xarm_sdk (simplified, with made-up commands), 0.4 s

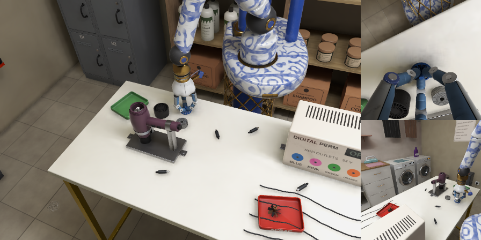R 245 -290 18, 0 1 -100, 97 26 0, 6, tips 0 -10 146, 10 6 146, -10 6 147. Base. Camera 1210 -165 935, -69 -11 -71, -7 99 -9
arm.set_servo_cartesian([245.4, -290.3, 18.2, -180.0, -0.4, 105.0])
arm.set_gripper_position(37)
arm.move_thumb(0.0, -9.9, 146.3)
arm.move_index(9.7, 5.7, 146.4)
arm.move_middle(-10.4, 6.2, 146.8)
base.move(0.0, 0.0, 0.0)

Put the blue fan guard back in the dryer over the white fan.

arm.set_servo_cartesian([245.4, -290.4, 27.7, -180.0, -0.4, 105.0])
arm.set_gripper_position(0)
arm.move_thumb(0.0, -5.4, 144.3)
arm.move_index(4.7, 2.7, 143.4)
arm.move_middle(-5.4, 3.1, 143.5)
